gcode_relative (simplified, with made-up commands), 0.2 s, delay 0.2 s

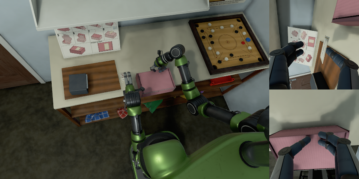R 597 -26 853, 4 0 -100, -1 -100 0, 18, tips 0 -17 144, 12 19 146, -12 17 145. L 552 198 912, 94 -9 -34, -34 -6 -94, 57, tips 0 38 145, 12 -35 146, -12 -36 146. Base. Camera 110 354 1900, 34 -17 -93, -24 -97 9

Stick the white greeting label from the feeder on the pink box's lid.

T1 G91 G1 X-3.0 Y-18.0 Z20.8 A0.2 B-2.7 C-0.2 S22.3
T1 M100 (thumb) 0.0 -1.2 -0.1
T1 M100 (middle) 0.0 1.2 -0.1
T2 G91 G1 X0.0 Y0.0 Z0.0 A0.0 B0.0 C0.0 S54.6
